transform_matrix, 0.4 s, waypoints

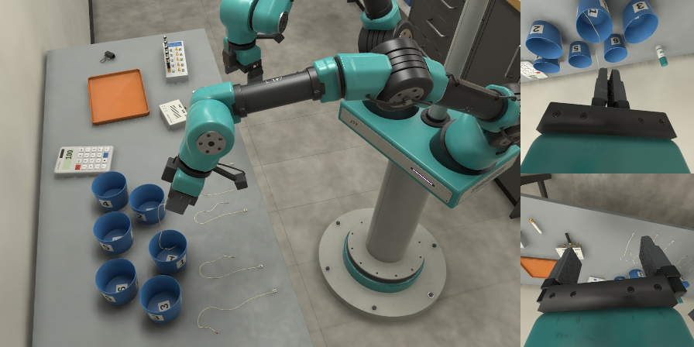R 509 -261 203, 0 0 -100, 0 100 0, 94. L 860 16 218, 43 -10 -90, 60 77 20, 5. Camera 1074 593 972, -39 -54 -75, -81 59 0
right matrix: -1.000 0.000 0.000 0.509 0.000 1.000 0.000 -0.261 0.000 0.000 -1.000 0.203; gripper: 0.094
left matrix: -0.673 0.599 0.433 0.860 0.624 0.775 -0.102 0.016 -0.397 0.201 -0.895 0.218; gripper: 0.005

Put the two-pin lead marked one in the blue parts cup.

left matrix: -0.423 0.860 0.285 0.869 0.885 0.460 -0.074 0.009 -0.195 0.221 -0.956 0.140
